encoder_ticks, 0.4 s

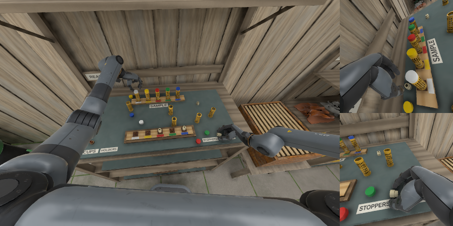R joints 45 97 -90 111 -118 -4 -101, 431 -269 31, 6 64 -76, 96 -26 -14, 18, tips 17 23 124, 26 70 125, 6 44 75, -13 41 67. L joints 48 27 -8 55 57 -76 -46, 718 269 102, -1 -1 -100, -64 77 0, 30, tips 17 -24 123, 26 -70 124, 6 -70 125, -13 -40 67. Torso joints 736. Base. Head 3 53. Camera 124 4 623, 60 3 -80, 5 -100 0
2557,3148,1018,3313,711,2006,894,18,17,23,124,26,70,125,6,44,75,-13,41,67,2593,2361,1961,2679,2701,1180,1521,30,17,-24,123,26,-70,124,6,-70,125,-13,-40,67,736,0,0,2048,2083,2651

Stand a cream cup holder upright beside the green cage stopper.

2607,3146,968,3313,675,2005,936,9,17,29,124,26,65,125,6,44,76,-13,41,67,2594,2361,1961,2678,2701,1180,1521,30,17,-24,123,26,-70,124,6,-71,124,-13,-40,67,736,0,0,2048,2085,2650
